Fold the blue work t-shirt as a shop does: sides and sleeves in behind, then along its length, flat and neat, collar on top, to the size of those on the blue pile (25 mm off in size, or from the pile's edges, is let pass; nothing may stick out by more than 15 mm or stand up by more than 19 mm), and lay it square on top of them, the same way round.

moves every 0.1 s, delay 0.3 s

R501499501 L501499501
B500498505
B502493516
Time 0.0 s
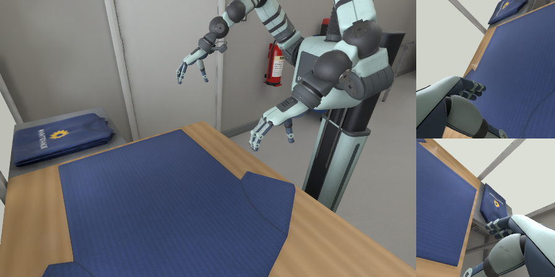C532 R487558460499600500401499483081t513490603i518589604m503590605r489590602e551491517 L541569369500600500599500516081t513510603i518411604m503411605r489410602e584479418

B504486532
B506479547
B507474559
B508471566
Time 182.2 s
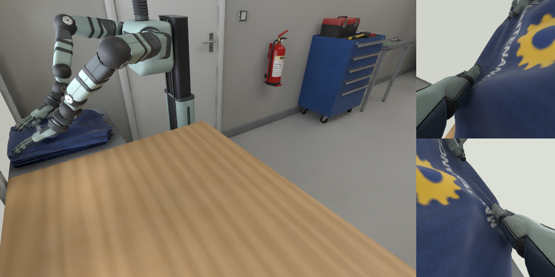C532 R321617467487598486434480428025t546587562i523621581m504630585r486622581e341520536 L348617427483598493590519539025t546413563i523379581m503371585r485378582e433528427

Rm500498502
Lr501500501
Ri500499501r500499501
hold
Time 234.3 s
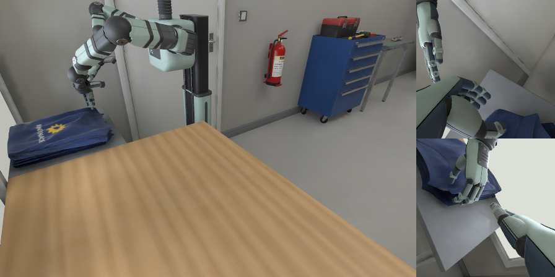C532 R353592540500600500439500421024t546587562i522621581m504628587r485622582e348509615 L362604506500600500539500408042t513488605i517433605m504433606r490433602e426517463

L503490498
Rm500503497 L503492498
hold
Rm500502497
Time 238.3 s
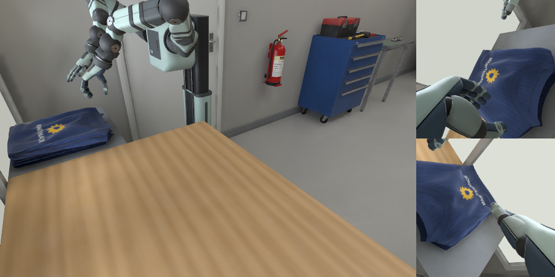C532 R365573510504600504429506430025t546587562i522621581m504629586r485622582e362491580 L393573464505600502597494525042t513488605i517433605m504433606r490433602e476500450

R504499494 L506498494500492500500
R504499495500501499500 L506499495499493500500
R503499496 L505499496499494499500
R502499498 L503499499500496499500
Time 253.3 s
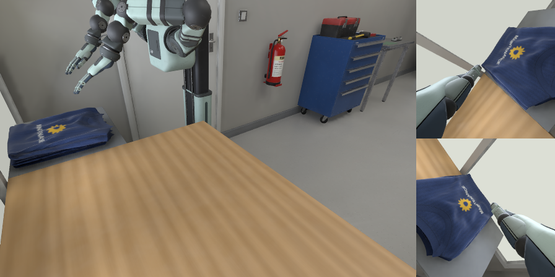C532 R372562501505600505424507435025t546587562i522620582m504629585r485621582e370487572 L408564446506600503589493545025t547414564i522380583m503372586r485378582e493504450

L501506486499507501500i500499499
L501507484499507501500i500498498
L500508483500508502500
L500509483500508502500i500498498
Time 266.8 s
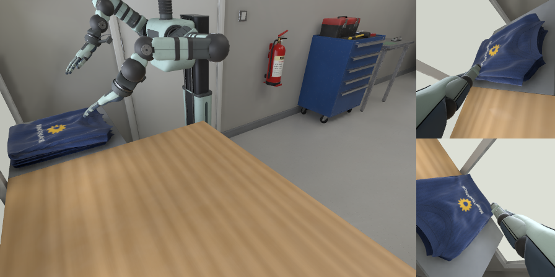C532 R372562501505600505424507435025t546587562i522620582m504629585r485621582e370487573 L420583427496600503600504495025t547413563i522379581m504371585r485378582e508528449

L504519494500512503500
L502518496500512502500
L501519497500512502500
L500518498500511503500
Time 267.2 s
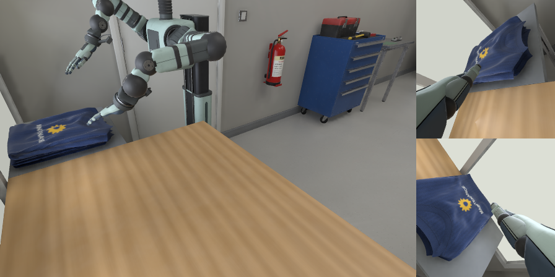C532 R372562501505600505424507435025t546587562i522620582m504629585r485621582e370487573 L421591423492600503597508476025t547413563i522379581m504371585r485378582e505527448

L499518498500510503500
L498518498500510502500
L496518498500510502500
L493519497501510502500
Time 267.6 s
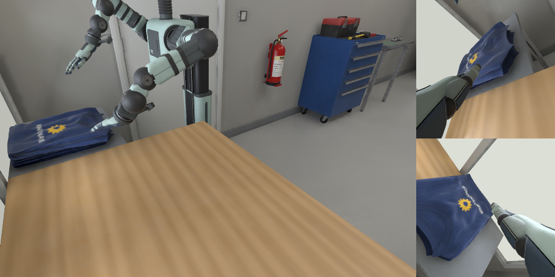C532 R372562501505600505424507435025t546587562i522620582m504629585r485621582e370487573 L421600422489599506591512459025t547413563i522379581m504371585r485378582e499525446

L492519497501510502500
L493518498501509502500
L494516499501508502500
L495515500501507501500
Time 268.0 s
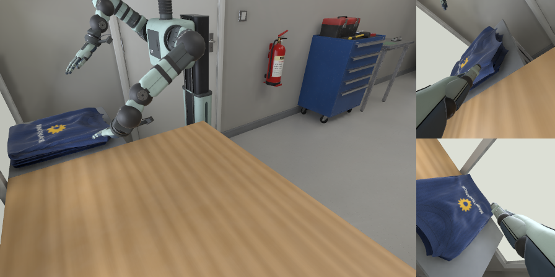C532 R372562501505600505424507435025t546587562i522620582m504629585r485621582e370487573 L418609420488599509583515446025t547413563i522379581m504371585r485378582e488526443

L496514501500507501500
L497512503500506501500
L497510506500503501500
L496507509
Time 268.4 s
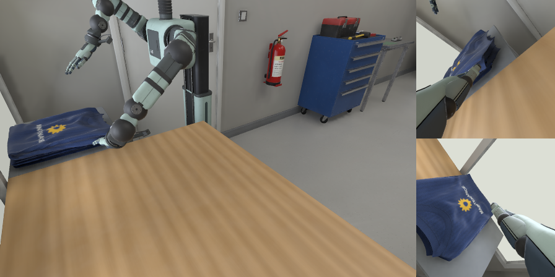C532 R372562501505600505424507435025t546587562i522620582m504629585r485621582e370487573 L416617419487598512575518437025t547413563i522379581m504371585r485378582e478532442

L497504507
L499500503
hold
hold
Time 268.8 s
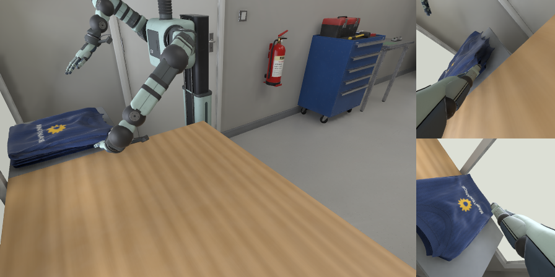C532 R372562501505600505424507435025t546587562i522620582m504629585r485621582e370487573 L414621422486598513572519434025t547413563i522379581m504371585r485378582e475536442

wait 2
L500499503
L499500504
L499501505
L498500505
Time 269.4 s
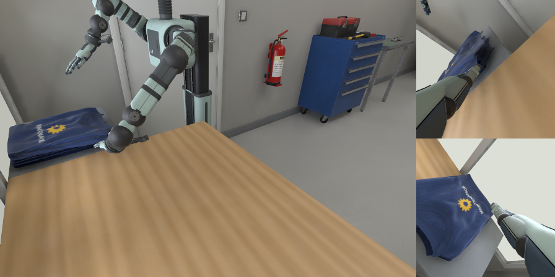C532 R372562501505600505424507435025t546587562i522620582m504629585r485621582e370487573 L414621422486598513572519434025t547413563i522379581m504371585r485378582e474536442

L498500505
L498500505
L499500505
L498499506
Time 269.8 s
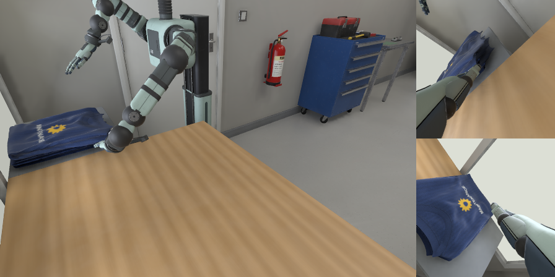C532 R372562501505600505424507435025t546587562i522620582m504629585r485621582e370487573 L413622423486598513572519434025t547413563i522379581m504371585r485378582e474536442

L498499506
L498499505
L498499505
L498498506
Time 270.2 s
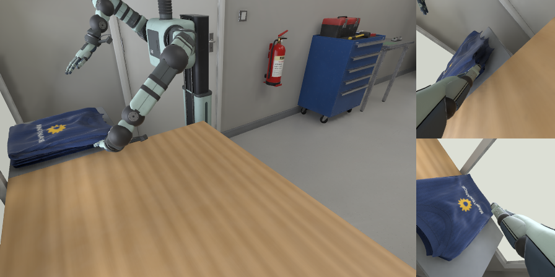C532 R372562501505600505424507435025t546587562i522620582m504629585r485621582e370487573 L412622425486598513572519434025t547413563i522379581m504371585r485378582e474536442

L498498506
L498497506
L498497506
L498497505
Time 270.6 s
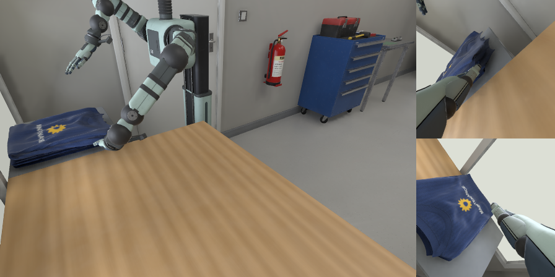C532 R372562501505600505424507435025t546587562i522620582m504629585r485621582e370487573 L411622427486598513572519434025t547413563i522379581m504371585r485378582e474535442

L498496504
L498496505
L498496505
L498496505
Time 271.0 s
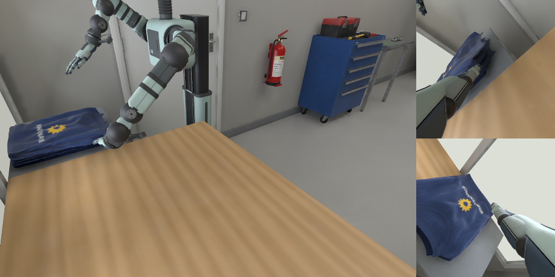C532 R372562501505600505424507435025t546587562i522620582m504629585r485621582e370487573 L410621428486598513572519434025t547413563i522379581m504371585r485378582e475534442

L498497505
L499498505
L498498505
L498497505
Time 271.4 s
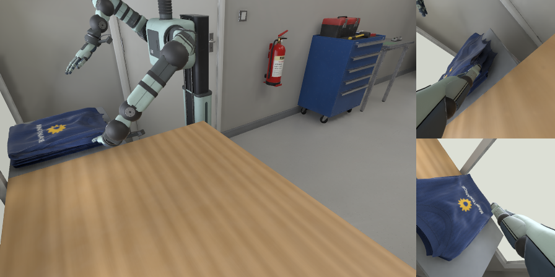C532 R372562501505600505424507435025t546587562i522620582m504629585r485621582e370487573 L409620430486598513572519434025t547413563i522379581m504371585r485378582e475533442

L498497505m499500500
L499498504
L499499503
hold
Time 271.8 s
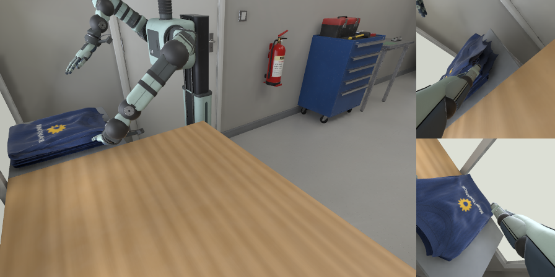C532 R372562501505600505424507435025t546587562i522620582m504629585r485621582e370487573 L408620431486598513572519434025t547413563i522379581m504371585r485378582e475533442

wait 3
L501498500m500501500
L502498499
L503498497
L504497496m500499500
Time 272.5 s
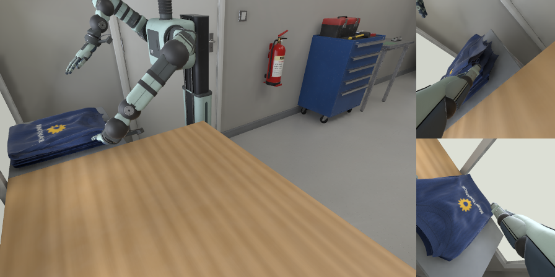C532 R372562501505600505424507435025t546587562i522620582m504629585r485621582e370487573 L407619432486598513572519434025t547413563i522379581m503371585r485378582e475533442

L505497495m500500501
L505497494m501500500
L505497493
L504498493m500499499
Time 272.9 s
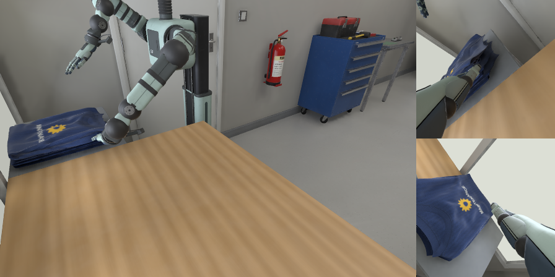C532 R372562501505600505424507435025t546587562i522620582m504629585r485621582e370487573 L409619430486598513572519434025t547413563i522379581m503371585r485378582e475532442

L504498492
L503497492
L502497493
L501497493
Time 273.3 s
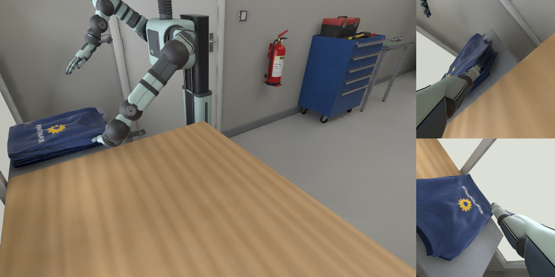C532 R372562501505600505424507435025t546587562i522620582m504629585r485621582e370487573 L410618426486598513572519434025t547413563i522379581m504371585r485378582e475533442

L501497492
L500497492
L498496493
L498496493
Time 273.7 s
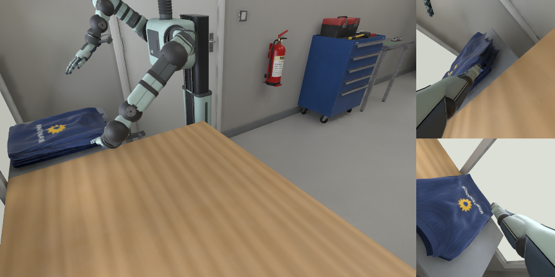C532 R372562501505600505424507435025t546587562i522620582m504629585r485621582e370487573 L411617422486598513572519434025t547413563i522379581m504371585r485378582e474534442

L498497494
L498498495
L498497496
L498497496
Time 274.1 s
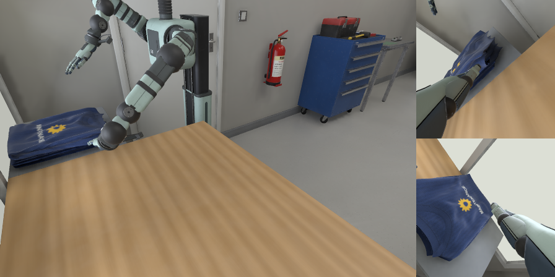C532 R372562501505600505424507435025t546587562i522620582m504629585r485621582e370487573 L410616418486598513572519434025t547413563i522379581m504371585r485378582e472535442

hold
hold
hold
L503493502499498500500
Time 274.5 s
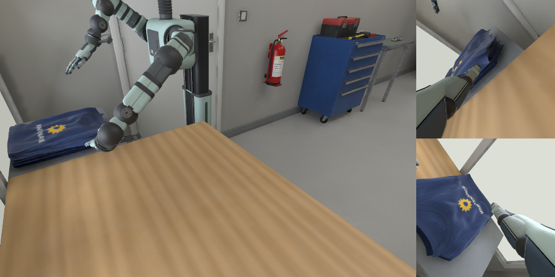C532 R372562501505600505424507435025t546587562i522620582m504629585r485621582e370487573 L409616416486598513572519434025t547413563i522379581m504371585r485378582e469537442

L506489503499495499500
L509486505499494499500
L510484506499493499500
L510482506499492498500e522485501
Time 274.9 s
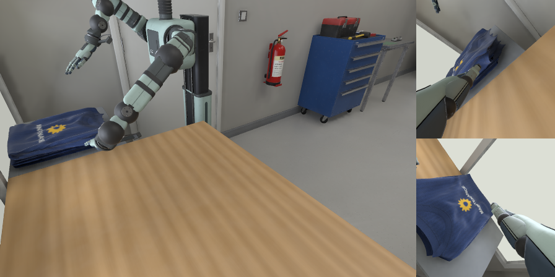C532 R372562501505600505424507435025t546587562i522620582m504629585r485621582e370487573 L410615416486598512574518435025t547413563i522379581m504371585r485378582e470536442

L510481506499491498500e525487502
L510479507499491498500
L510479507499490498500
L508479507499490498500
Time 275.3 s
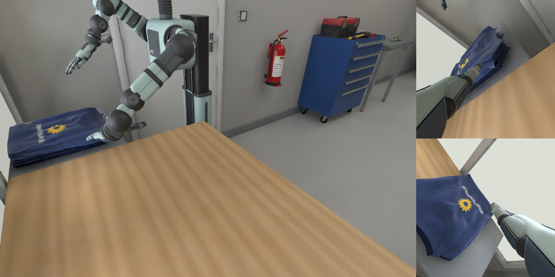C532 R372562501505600505424507435025t546587562i522620582m504629585r485621582e370487573 L414608417487599509581516444025t547413563i522379581m504371585r485378582e480528442

L506480506500489498500
L504480506500489497500
L503479507500488497500
L502479508500488497500
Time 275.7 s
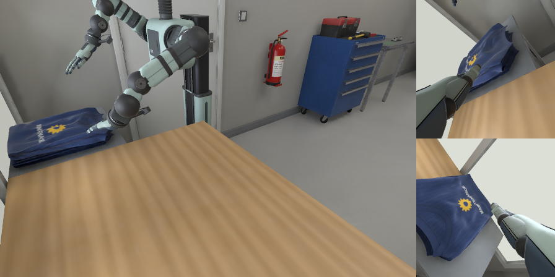C532 R372562501505600505424507435025t546587562i522620582m504629585r485621582e370487573 L418599419489599505589512457025t547413563i522379581m504371585r485378582e492523444

L501479509500487497500
L500478510500487497500
L499478511500487498500
L498479512500487498500
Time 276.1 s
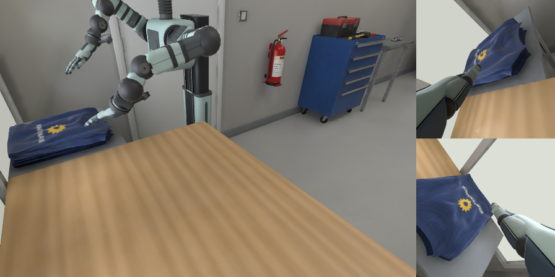C532 R372562501505600505424507435025t546587562i522620582m504629585r485621582e370487573 L419591422492600504596508474025t547413563i522379581m504371585r485378582e501523447

L497480514500487497500
L496481515500487497500
L495481515500487497500e500497500
L494482516500488497500e496494499
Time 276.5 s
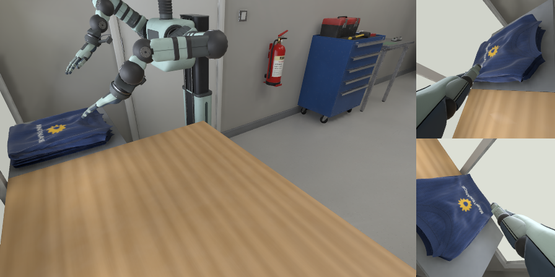C532 R372562501505600505424507435025t546587562i522620582m504629585r485621582e370487573 L419582426495600502600505494025t547413563i522379581m504371585r485378582e506526449

L494483517500488497500
L493484517500488497500
L492485517500489498500
L492487517500489498500
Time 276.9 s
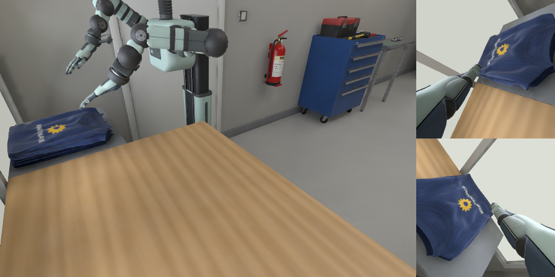C532 R372562501505600505424507435025t546587562i522620582m504629585r485621582e370487573 L417574432499600502599500513025t547413563i522379581m504371585r485378582e507525449

L492488516501489498500
L492489516501490498500
L492490515500491498500
L493491514500492498500
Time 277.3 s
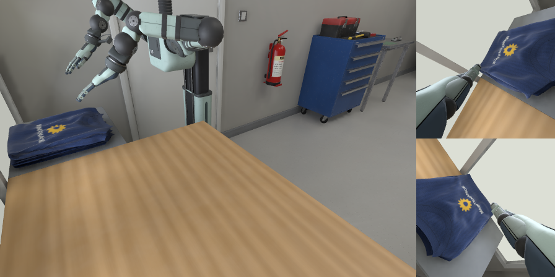C532 R372562501505600505424507435025t546587562i522620582m504629585r485621582e370487573 L413568439503600502595497530025t547413563i522379581m504371585r485378582e503517449

L493492513500493498500
L494494512500494499500
L495495511500495499500
L497496507
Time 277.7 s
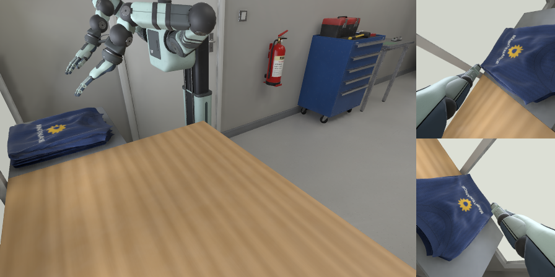C532 R372562501505600505424507435025t546587562i522620582m504629585r485621582e370487573 L410565445505600503590494542025t547413563i522379581m504371585r485378582e497508450

hold
hold
hold
hold
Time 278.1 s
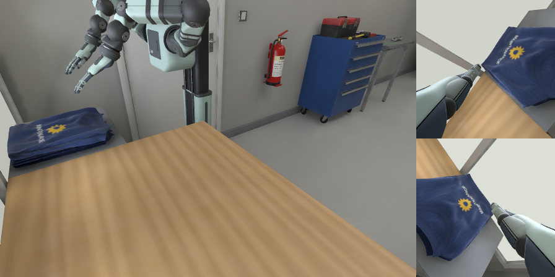C532 R372562501505600505424507435025t546587562i522620582m504629585r485621582e370487573 L408563448506600503588493547025t547413563i522379581m504371585r485378582e492502451

Li500501501
Lt509507504i499505505m500502503r500500501
Lt519528517i498513513m500510509r501505505
Lt512553532i497522517m500522516r502513511
Lt483572537i497520513m500533516r503519514
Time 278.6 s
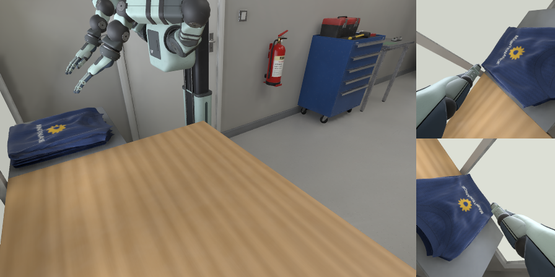C532 R372562501505600505424507435025t546587562i522620582m504629585r485621582e370487573 L408563448506600504588493547025t547413563i522379582m504371585r485378582e492502451

Lt451574526i498518510m500529511r503519512
Lt457549511m500518504r502515508
Lt471526499r502513506
Lt489511498
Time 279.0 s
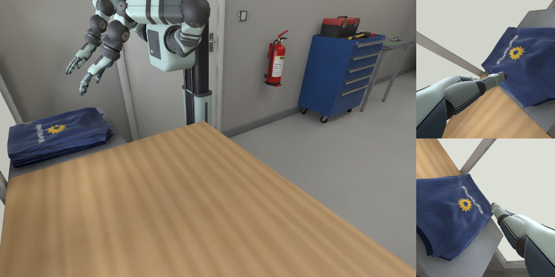C532 R372562501505600505424507435025t546587562i522620582m504629585r485621582e370487573 L408563448506600504588493547050t561459593i519401599m504392601r487390592e492502451

Lt494505498
Rt509493504i499496504m500498502 Lt496502499
Rt519472517i498488511m500490509r501496505 Lt498501500
Rt512447532i496476519m500476516r502486512
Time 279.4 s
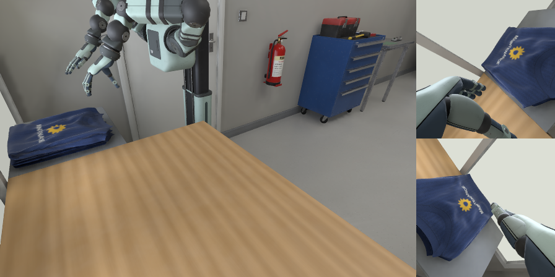C532 R372562501505600505424507435025t546587562i522620582m504629585r485621582e370487573 L408563448506600504588493547081t516508604i518411604m504410605r489408601e492502451

Rt484428537i496476517m500472516r503481515
Rt451427525i498483510m500473510r503475514
Rt457450511i499489505m500482504
Rt469474499r502488504
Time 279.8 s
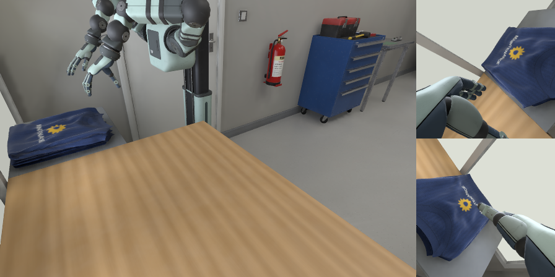C532 R372562501505600505424507435037t563564578i520609593m504618595r486617588e370487573 L408563448506600504588493547081t513511603i518411604m504410605r490409602e492502451

Rt489490498
Rt494496499 B499500500
B490500500
B475500500
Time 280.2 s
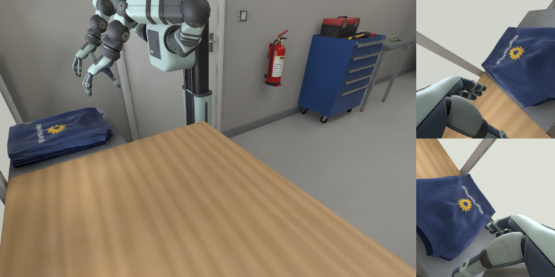C532 R372562501505600505424507435081t519494604i518588605m504590605r489592601e370487573 L408563448506600504588493547081t513511603i518411604m504410605r490409602e492502451

B461500500
B453500500
B453500500
B462500500
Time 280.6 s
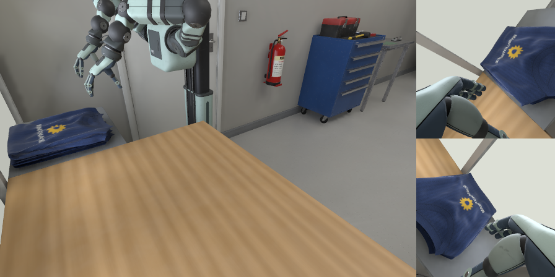C532 R375563503506600505424508435081t513490603i518587605m504590605r490590602e374487575 L410564450507600504588492547081t513510603i518411604m504410605r490409602e496502453

B477500500
hold
hold
hold
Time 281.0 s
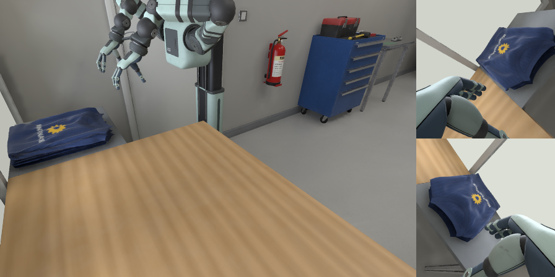C532 R394561516504600504424506435081t513490603i518587605m504590605r490590602e390487586 L430562463505600503588494547081t513511603i518411604m504410605r490409602e512502464

hold
hold
hold
L501499502
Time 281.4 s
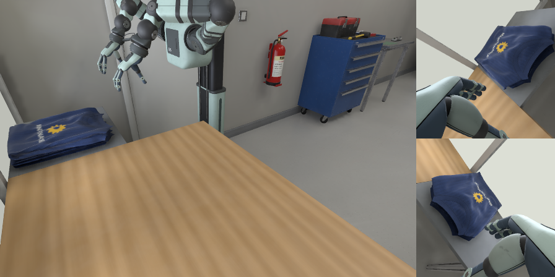C532 R393563515505600505424507435081t513490603i518587605m504590605r490590602e391487587 L428564461507600504588492547081t513510603i518411604m504410605r490409602e513502465

hold
hold
hold
hold
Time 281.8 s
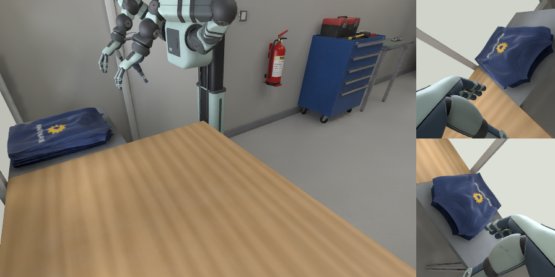C532 R394562516505600504424506435081t513490603i518587605m504590605r490590602e392487587 L430563463506600503588493547081t513511603i518411604m504410605r490409602e514502465

hold
hold
hold
hold
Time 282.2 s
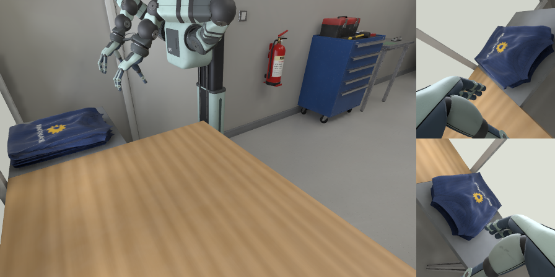C532 R394562515505600505424507435081t513490603i518587605m504590605r490590602e392487587 L429563462506600504588493547081t513511603i518411604m504410605r490409602e514502465

hold
hold
hold
hold
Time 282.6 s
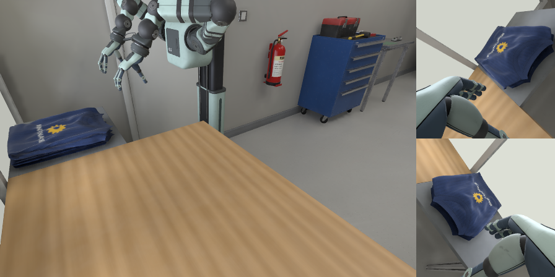C532 R394562515505600505424507435081t513490603i518587605m504590605r490590602e392487587 L429563462506600504588493547081t513511603i518411604m504410605r490409602e514502465

hold
hold
hold
hold
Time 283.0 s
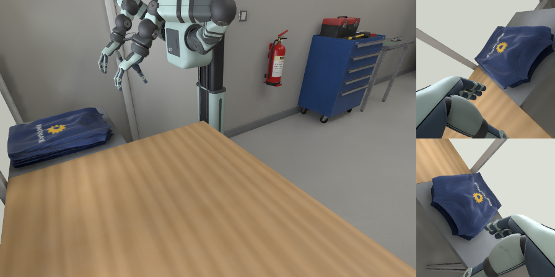C532 R394562515505600505424507435081t513490603i518587605m504590605r490590602e392487587 L429563462506600503588493547081t513511603i518411604m504410605r490409602e514502465

hold
hold
hold
hold
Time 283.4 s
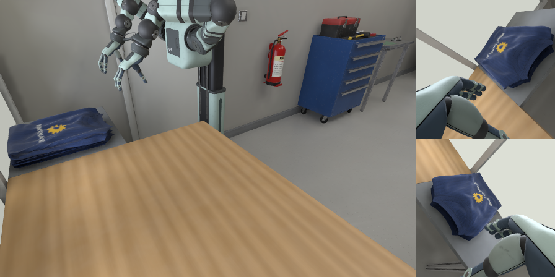C532 R394562515505600505424507435081t513490603i518587605m504590605r490590602e392487587 L429563462506600504588493547081t513511603i518411604m504410605r490409602e514502465

done
